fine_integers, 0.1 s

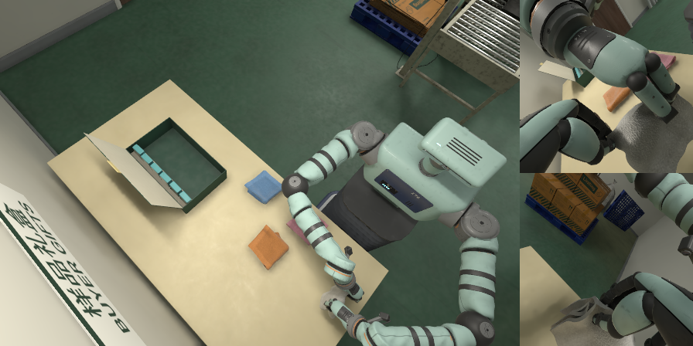R 473 79 199, 0 -1 -100, -1 100 -1, 5, tips 14 33 103, 20 50 105, 4 52 105. L 552 79 200, -1 1 -100, 0 100 1, 0, tips 10 -39 101, 15 -50 105, 4 -43 102. Base. Camera 766 -162 1257, -34 -23 -91, -69 72 7
47314,7914,19879,124,-31403,152,480,1380,3347,10327,1964,4990,10479,360,5183,10460,55179,7944,19983,-12,-31360,-85,0,978,-3864,10126,1458,-5027,10531,371,-4312,10209,0,0,0

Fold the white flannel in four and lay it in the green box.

47406,10137,21123,111,-31427,105,0,1596,5766,9117,1701,3326,9763,397,4379,10128,55274,10155,21321,-22,-31341,-113,0,1569,-5687,9128,1704,-3076,9706,362,-4119,10106,-3,0,0
